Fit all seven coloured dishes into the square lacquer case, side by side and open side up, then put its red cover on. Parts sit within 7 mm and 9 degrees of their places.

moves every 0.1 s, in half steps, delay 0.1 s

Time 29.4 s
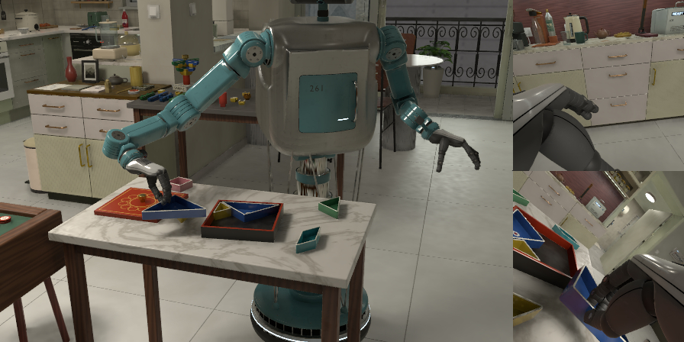C519 R433652617531592478576462447000t515540623i523554625m505554625e437607695 L656647669505579438401513508096t515512623i521394624m504394625e637615773

R563500490500462498500
R563498490500462498500
R563498490500464500500
R563498490498464500500
R565500491498462498500
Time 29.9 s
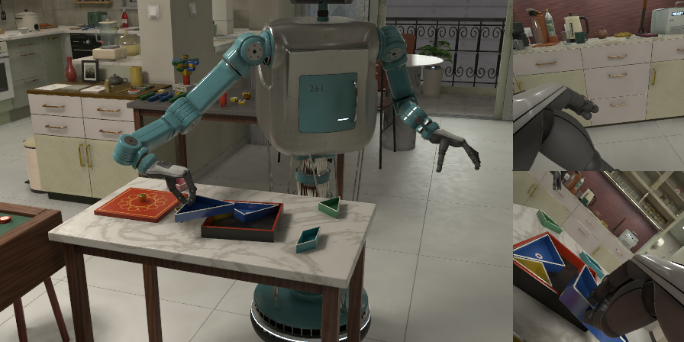C519 R451652614536593490589462476000t515540623i523554625m505554625e439607685 L656647669505579438401513508096t515512623i521394624m504394625e637615773

R565500491500462498500
R565500491500462500500t500515494m500492496
R565498491500462500500
R565498491500462498500e524494450
R565500491500464498500e522488449
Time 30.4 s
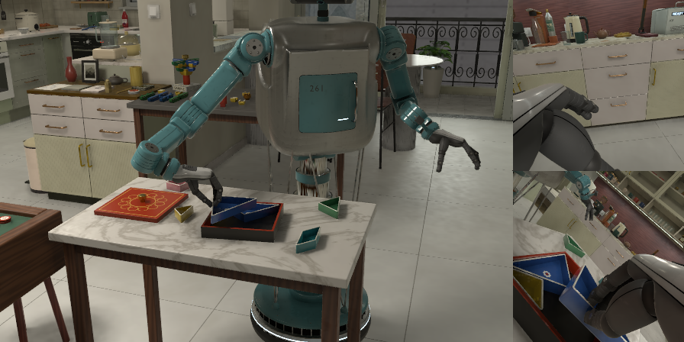C519 R468652612538592503592462508000t515540623i523553625m506554625e445608673 L656647669505579438401513508096t515512623i521394624m504394625e637615773

R563502490500464500500e523484447
R565504491500462500500e531486445
R565506491500464498500e540486445
R561508490500466498500e545488446
R553508492500470500500
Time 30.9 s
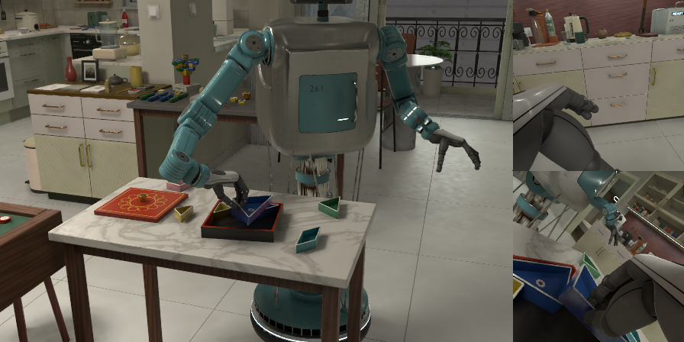C519 R485654611535592516584461538000t515540623i523553625m506554625e453604659 L656647669505579438401513508096t515512623i521394624m504394625e637615773

R542508494500476500500
R527504495500484500500
R517502497500490500500
R508500500
hold
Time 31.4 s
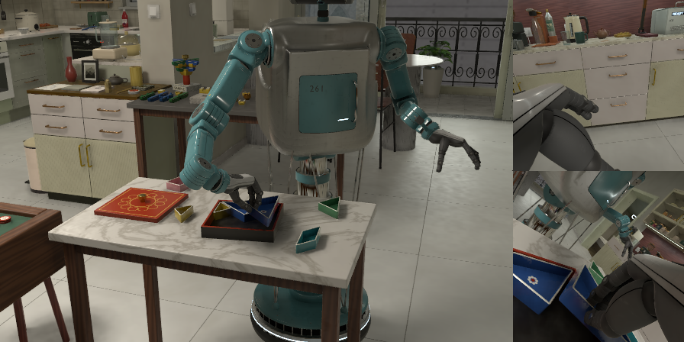C519 R494655610532592522576461552000t515540623i523553625m506554625e463602650 L656647669505579438401513508096t515512623i521394624m504394625e637615773

hold
R500502502500498492500
R498506502497496483500
R498512500497496483500
R500514500498498487500
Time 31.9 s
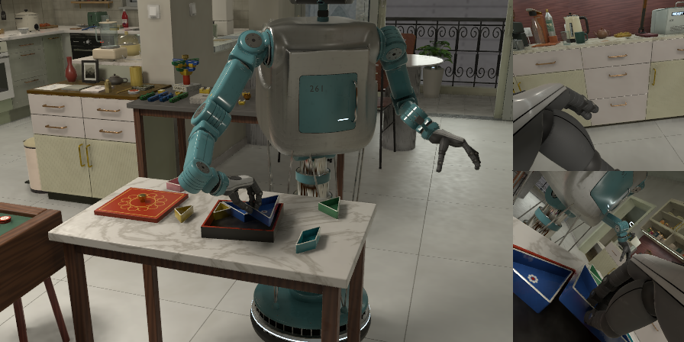C519 R494656610538590522572456554000t515540623i523553625m506554625e464602649 L656647669505579438401513508096t515512623i521394624m504394625e637615773

R500516502
R500516502
R500520500
R502522500t500514495
R505522505e534480474
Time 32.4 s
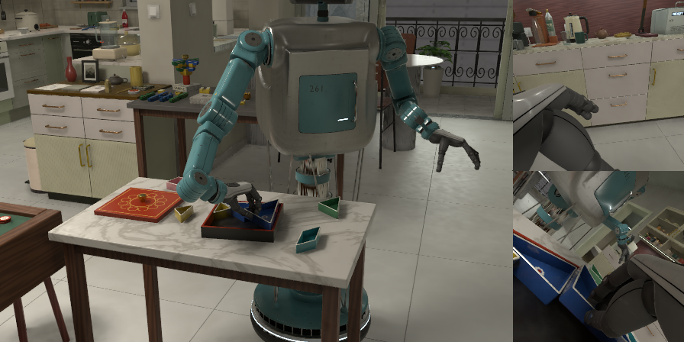C519 R494661610542588522570454555000t515540623i523553625m506554625e470600645 L656647669505579438401513508096t515512623i521394624m504394625e637615773

R503518507e536478475
R503512507
R501508504
R500504502e495508505
hold
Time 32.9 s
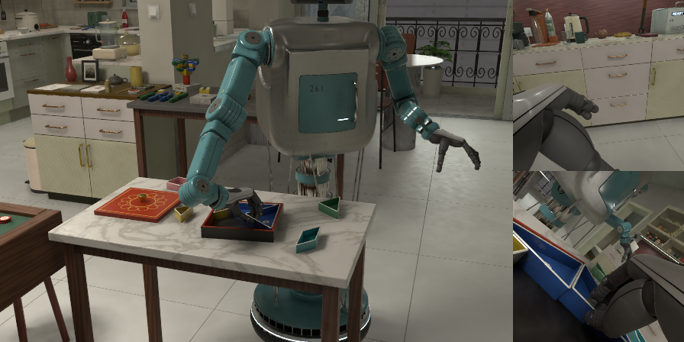C519 R495665611541588522570454555000t514539624i523553625m506553625e476597640 L656647669505579438401513508096t515512623i521394624m504394625e637615773

hold
hold
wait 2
R502500500t500508497i500496498m500496498
Rt499500500i500499500m500499500e495506507
Rt500499500i500501500m500501500
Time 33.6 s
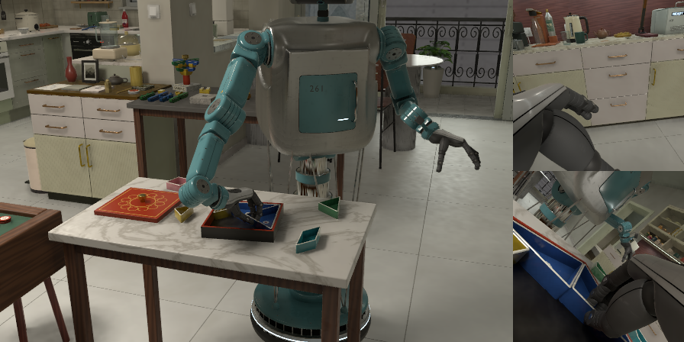C519 R495665611541589521570454555000t515539624i523553625m506553625e475597641 L656647669505579438401513508096t515512623i521394624m504394625e637615773

R498498500t500499500i499502500m500502500e485512513
R500492500t500498500i500502500m500502500e476518520
R500486500t500498500i500503500m500503500e470520527
R500472500t500491500i500510500m500509500e465520532
R502464502500502502500t500489500i500512500m500512500e460520535
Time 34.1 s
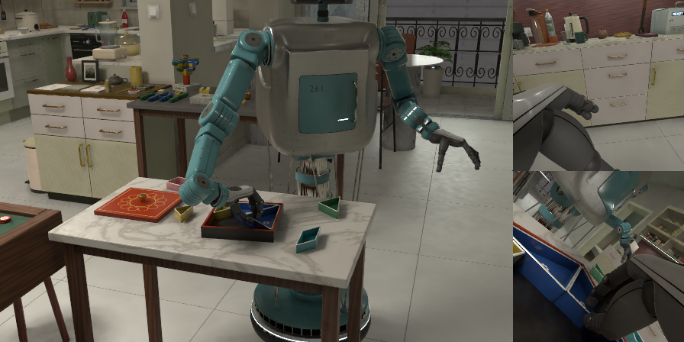C519 R495663611541589522570454555006t514535624i523556625m506557625e470601645 L656647669505579438401513508096t515512623i521394624m504394625e638615773

R513462507499506504500t501491500e453520544
R530464514499510506500e447520551
R552474527500516510500i501502500e449526561
R571482535499524514500m500501500
R582490541499530516500
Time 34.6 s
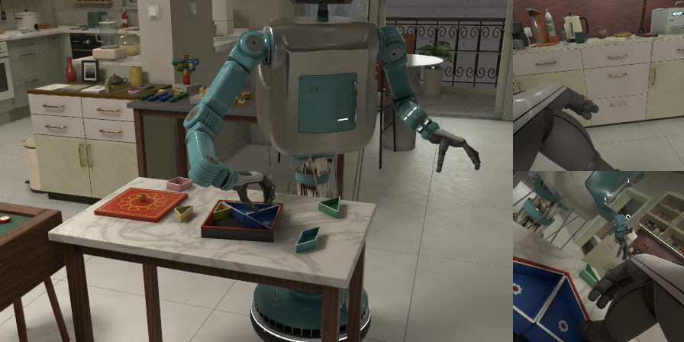C519 R503655615536592517578460548028t515525624i523568625m506568625e458607657 L656647669505579438401513508096t515512623i521394624m504394625e637615773

R589496544498532518500
R591500543498532518500
R591500543498532518500
R591500543498532518500
R591500543498532520500
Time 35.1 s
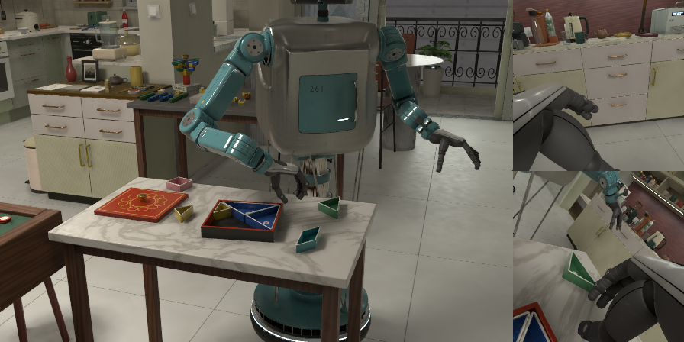C519 R525654627522597507594476523028t515525624i524568625m506568625e453613671 L656647669505579438401513508096t515512623i521394624m504394625e637615773

R591500543498532520500
R591500543498532518500
R589502542498530518500e561538510
R586504540498530518500
R573504533499526516500
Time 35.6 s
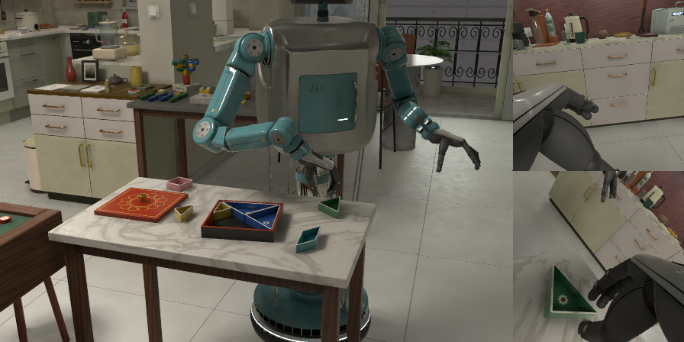C519 R549655638506600502600494496028t515525624i524568625m506568625e462621675 L656647669505579438401513508096t515512623i521394624m504394625e637615773

R558502526498522512500
R540502516498516508500
R524500511499508506500
R511500504500504502500
hold
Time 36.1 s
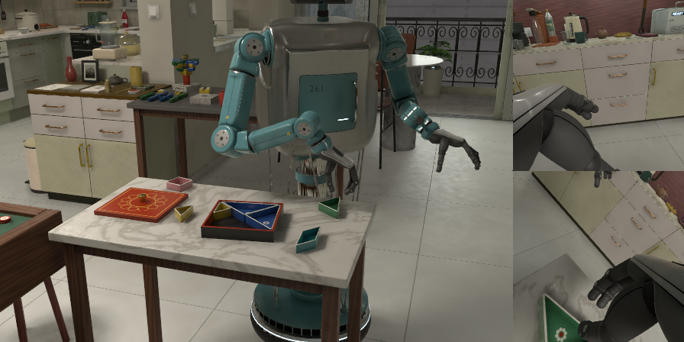C519 R560655643497600500598503481028t515525624i524568625m506568625e476626676 L656647669505579438401513508096t515512623i521394624m504394625e637615773

R498500500500500500500
hold
R500502500t500502500i500497500m500497500
R500510502t500504500i500495500m500495500
R498518502t500504500i500495500
R498532500t500504500i500495500m500495500
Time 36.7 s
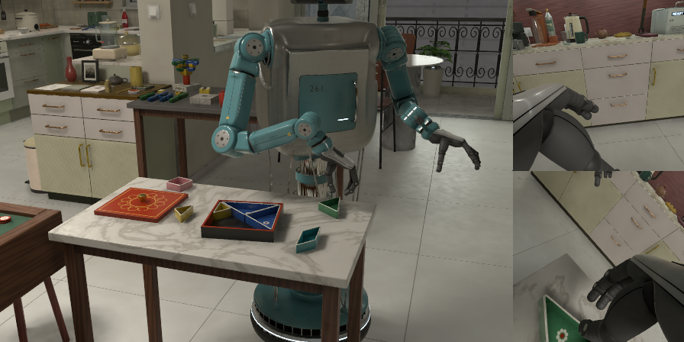C519 R560656644497600500598503481023t515527624i524565625m506565625e477627677 L656647669505579438401513508096t515512623i521394624m504394625e637615773

R498542500500498500500t500504500i500495500m500495500
R500542500i500495500m500495500
R500536502t500503500i500494500m500495500
R500526500t500503500i500494500m500495500
R500516500t500504500i500494500m500495500
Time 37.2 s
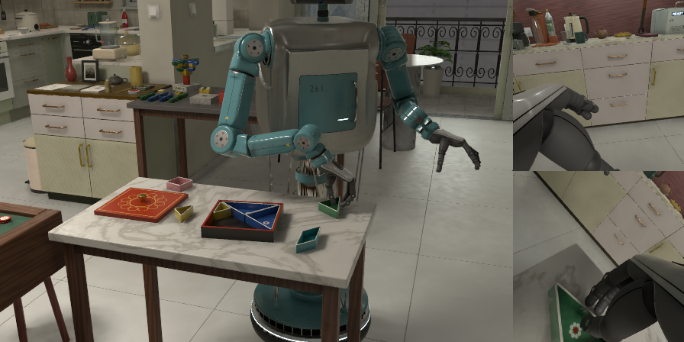C519 R560666644497600500598503482011t516532624i524557626m506558625e475627679 L656647669505579438401513508096t515512623i521394624m504394625e637615773

R500506500t499504500i500494500m500495500
Rt499504501m500495500
Rt500504500m500496500
Rt500501500i499497499m500499500
Rt501505497i499496498m500498498
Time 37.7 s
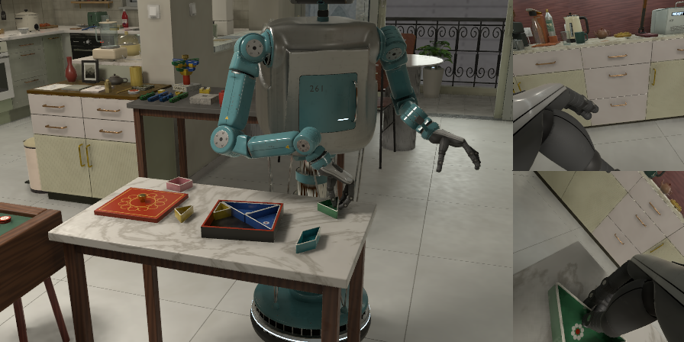C519 R560667644497600500598503482001t515536625i524552626m506552626e475628680 L656647669505579438401513508096t515512623i521394624m504394625e637615773

Rt501510496i498494497m500496497
R500492500t501513496i498494498m500495497
R500480500t501512496
R500462498
R498450498
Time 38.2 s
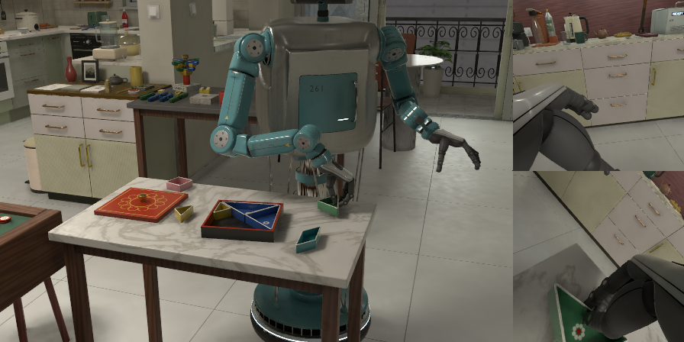C519 R560665644497600500598503482000t515537624i524551626m507552625e475627679 L656647669505579438401513508096t515512623i521394624m504394625e637615773

R489446496500498500500
R473452491500492500500
R449464480500486500500
R428478471502480500500
R411490466502476500500e433466487
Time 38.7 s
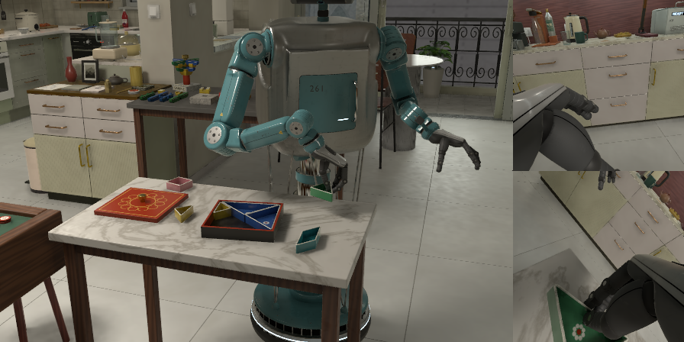C519 R552653640497600500599503489000t515537624i524550626m507552625e471624674 L656647669505579438401513508096t515512623i521394624m504394625e637615773

R402498462500474500500
R400500462500474500500
R400500462500472500500
R400500462500472500500
R398500461502472502500
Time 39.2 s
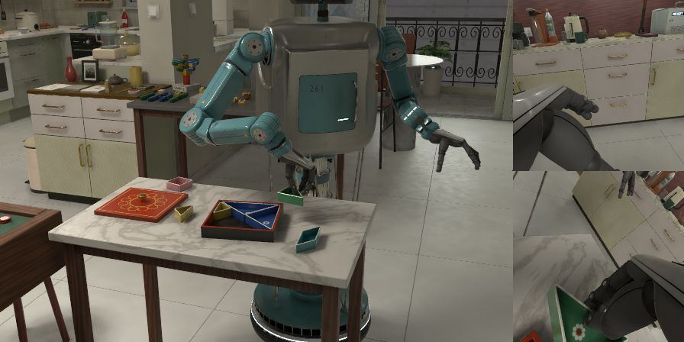C519 R526652630498600499599503513000t515537624i524550626m507552625e453613671 L656647669505579438401513508096t515512623i521394624m504394625e637615773

R398500461502472502500
R400500462500472500500
R400504462500472500500
R400506462500472502500
R402510462500474502500
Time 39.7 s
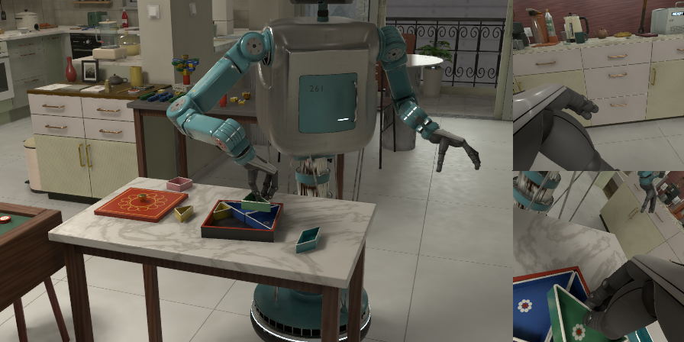C519 R499653620498600499593502538000t515537624i524550626m507552625e444603668 L656647669505579438401513508096t515512623i521394624m504394625e637615773

R405512463500474502500
R418512469500478502500
R436510475500482502500
R456508483500488502500
R473506491500492502500
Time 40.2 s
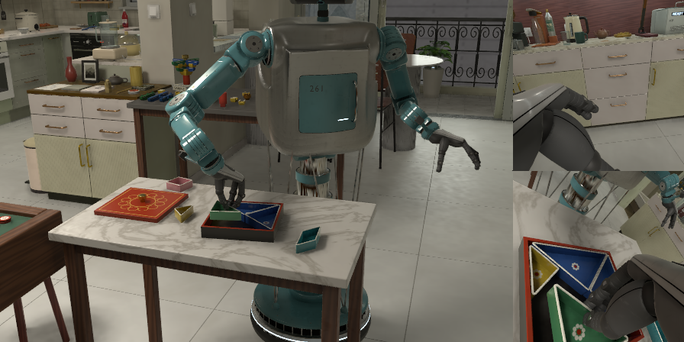C519 R477655611498600499583502555000t515537624i524550626m507552625e444599663 L656647669505579438401513508096t515512623i521394624m504394625e637615773

R489502496
hold
hold
hold
R502502500500504502500
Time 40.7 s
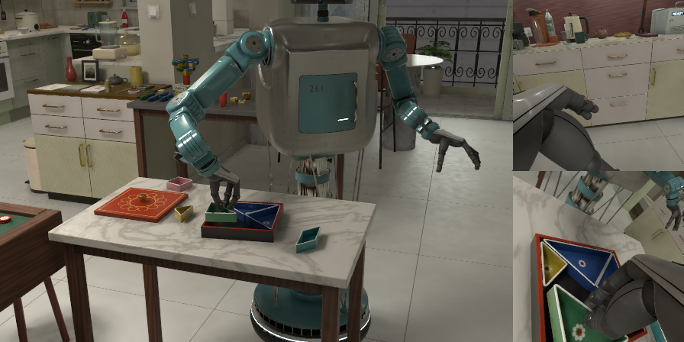C519 R475656610497600499582503557000t515537624i524550626m507552625e445598661 L656647669505579438401513508096t515512623i521394624m504394625e637615773

R502504500502508502500
R502508500502510502500
R502512500
R502514500502502500500
R500516500
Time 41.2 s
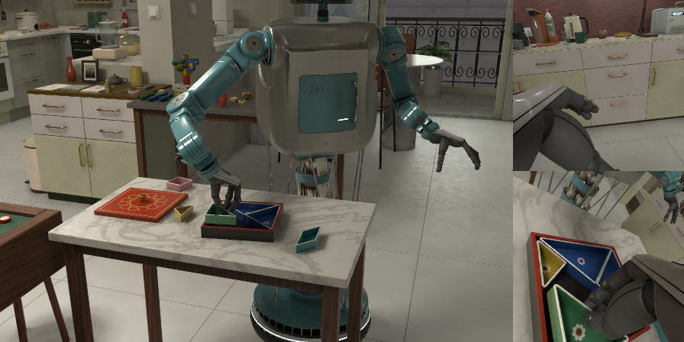C519 R475658611496600500585504553000t515537624i524550626m507552625e445599662 L656647669505579438401513508096t515512623i521394624m504394625e637615773

R498520498
R498522500
R498522498
R496522497
R496516497
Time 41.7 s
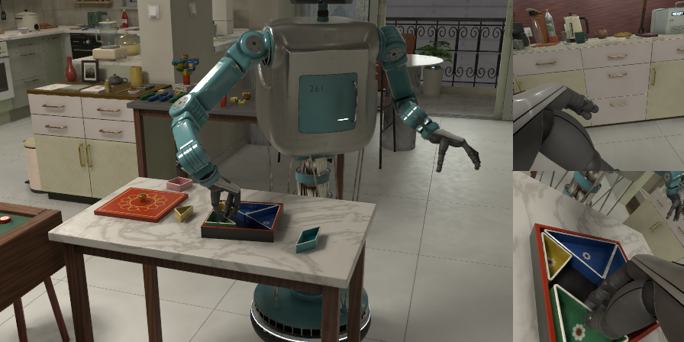C519 R475664610496600501585503553000t515537624i524550626m507552625e447600661 L656647669505579438401513508096t515512623i521394624m504394625e637615773

R496510497
Rt502511496i499496498m499495498
R500502500
hold
hold
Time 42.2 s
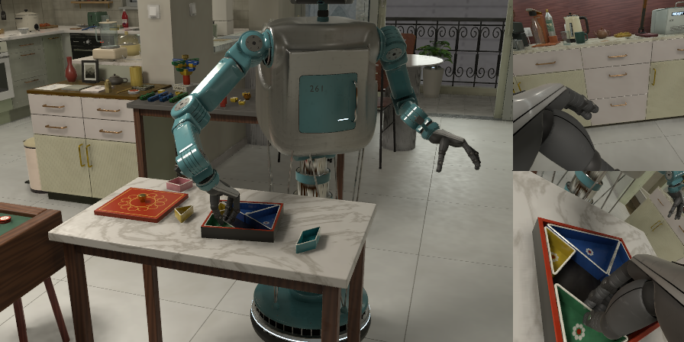C519 R475666610496600500585503553000t515537624i524551626m507552625e448601660 L656647669505579438401513508096t515512623i521394624m504394625e637615773

Rt501508498i499496499m499496498
R500502500t500503499i500499499m500499499
R500500500t500499500i500501500m500501500
R500498500t500499500
R500492500t500498500i500502500m500502500
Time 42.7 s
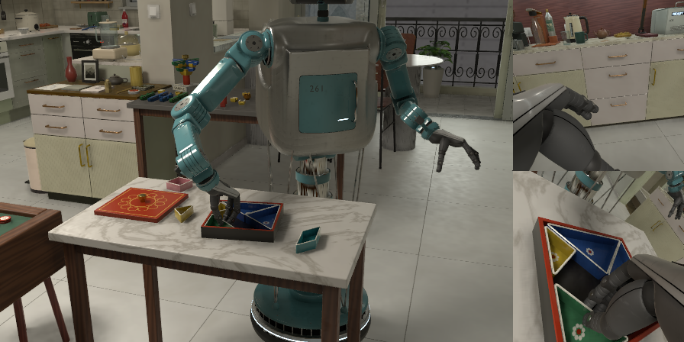C519 R475666610496600500585504553001t515536624i524552626m507553625e448601661 L656647669505579438401513508096t515512623i521394624m504394625e637615773

R500484500t500498500i500503500m500503500
R500472502t500495500i500507500m500507500
R497462504500502500500t500489500i500513500m500513500
R490460508500506500500i500514500m500512500
R480464518500512500500t500494500i500510500m500509500
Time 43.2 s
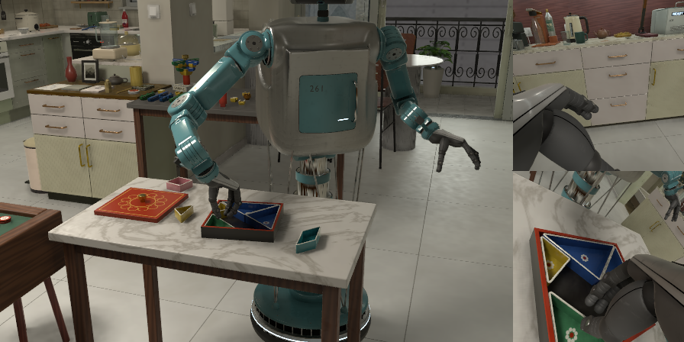C519 R474659610496600500586504552018t515529624i524561625m507562625e446599661 L656647669505579438401513508096t515512623i521394624m504394625e637615773

R465474532500520502500
R454484546500526502500
R450494557500532502500
R449498563500532502500
R458498557500528502500e447432561
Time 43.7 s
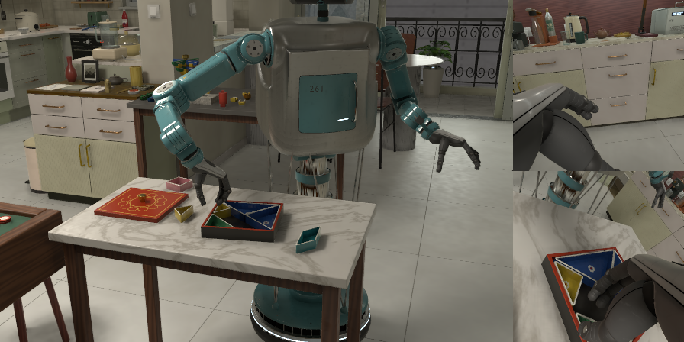C519 R464654622494600501595506531029t515525624i524568626m507569625e432592675 L656647669505578438401513508096t515512623i521394624m504394625e637615773

R468500549500522500500e458430545
R473502544500520500500e470442539
R475502546500520500500e481476553
R473502554500522502500e491512576
R469502561502524502500e498528591
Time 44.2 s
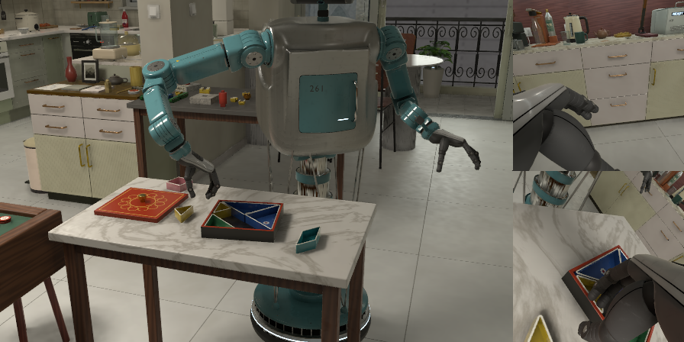C519 R456654634493600501599506511029t515525624i524568626m507569625e422578689 L656647669505579438401513508096t515512623i521394624m504394625e637615773

R466500569502528502500
R462500578499530504500
R462500590499532504500e535542631
R465500595499534504500e559558634
R470502598499536504500e575554627
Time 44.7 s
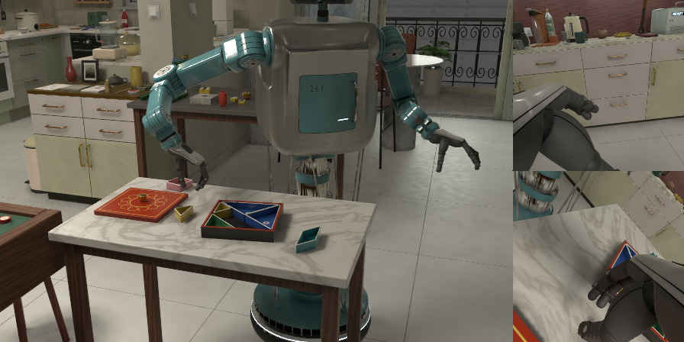C519 R446654655492600503598509484029t515525624i524568626m507569625e425586718 L656647669505579438401513508096t515512623i521394624m504394625e637615773

R474502601502534502500e583542615
R477504604502534502500e596542601
R481506604500532502500e600534589 L500500500
R485506595500528502500e594524572
R488504581502524502500e573508553
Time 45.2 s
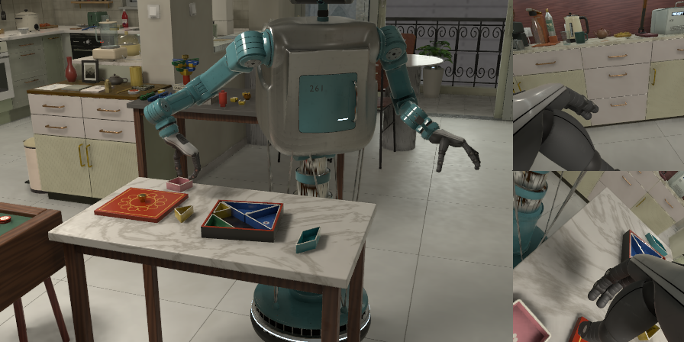C519 R439655682491599505588511454029t515525624i524568626m507569625e448598748 L656647669505579438401513508096t515512623i521394624m504394625e637615773

R493504558502518502500
R496504538502510500500
R498502518500504500500
R499500506500502500500
hold
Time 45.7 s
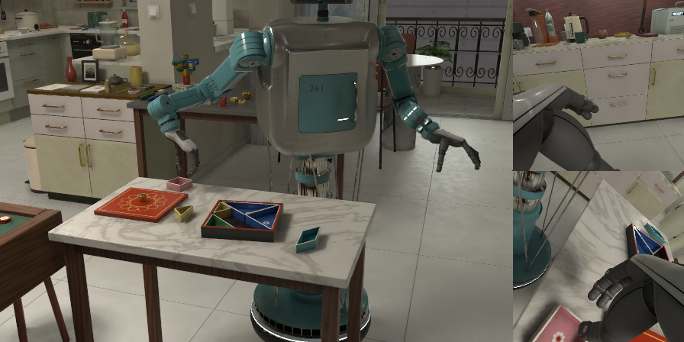C519 R438655694490599506582512444029t515525624i524568626m507569625e460598758 L656647669505579438401513508096t515512623i521394624m504394625e637615773

hold
R500508500t500501500i500498500m500499500
R500518500t500505500i500494500m500495500
R502532498
R500542500i500494500m500495500
R500542500t500504500i500494500m500495500
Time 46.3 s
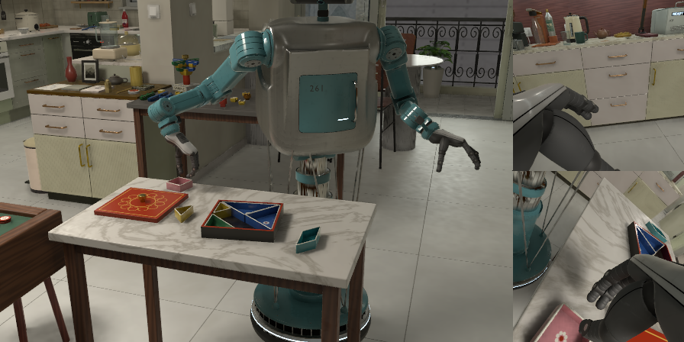C519 R438659694490599506582512444022t515528624i524564626m507565625e461599757 L656647669505579438401513508096t515512623i521394624m504394625e637615773

R500536500i500494500m500495500
R500524500t500503500i500494500m500495500
R500514500t500504500i500494500m500495500
Rt500504500i500494500m500495500
R500502500t500504500i500494499m500495500
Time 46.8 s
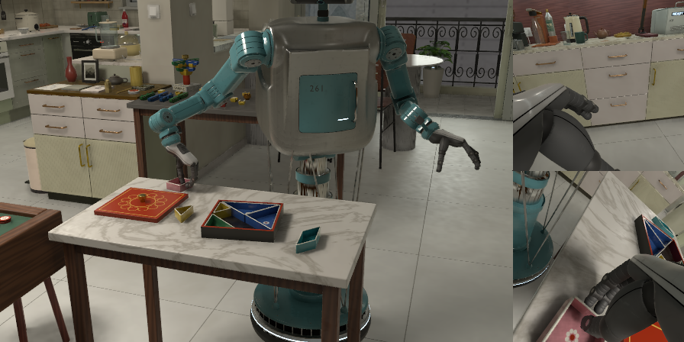C519 R438667694490599506582512444009t515533624i524556626m507558625e462602756 L656647669505579438401513508096t515512623i521394624m504394625e637615773

Rt500504500m500495500
Rt500504500i499498500m500495500
Rt500503499i499498499m499499499
Rt501507497i498495498m499498498
R500492500t501512496i498493497m499496497
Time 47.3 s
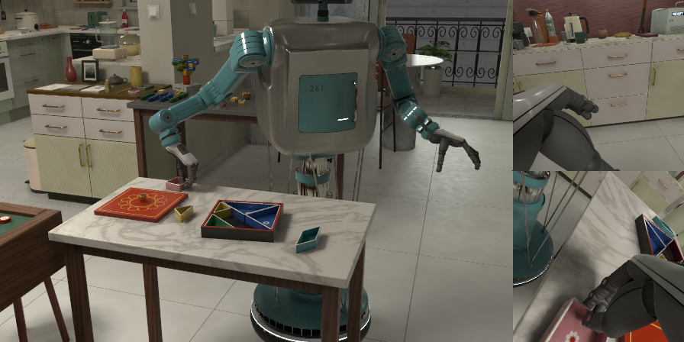C519 R438667694490599506582512444001t515536625i524551626m507552626e462602755 L656647669505579438401513508096t515512623i521394624m504394625e637615773

R500482500t501512496
R500464500m500495498
R502450498t502512496i498493498
R506446489
R513450474500504500500
